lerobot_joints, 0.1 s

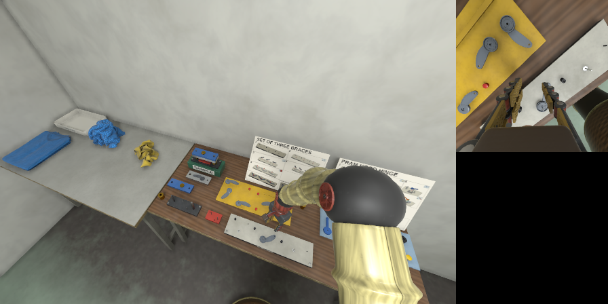R joints -32 21 35 100 1 24 55, 447 267 73, -1 0 -100, -40 -92 0, 44. Torso joints 285. Base. Camera 39 244 975, 54 41 -73, 61 -79 0
{"j1.pos": -32.4, "j2.pos": 21.0, "j3.pos": 35.1, "j4.pos": 100.4, "j5.pos": 0.7, "j6.pos": 23.7, "j7.pos": 55.4, "grip.pos": 33, "t1.pos": 284.5, "forward.pos": 0.0, "left.pos": 0.0, "turn_left.pos": 0.0}

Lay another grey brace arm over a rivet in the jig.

{"j1.pos": -29.0, "j2.pos": 25.6, "j3.pos": 32.7, "j4.pos": 93.9, "j5.pos": -0.5, "j6.pos": 27.5, "j7.pos": 39.5, "grip.pos": 33, "t1.pos": 284.5, "forward.pos": 0.2, "left.pos": 0.1, "turn_left.pos": 0.0}
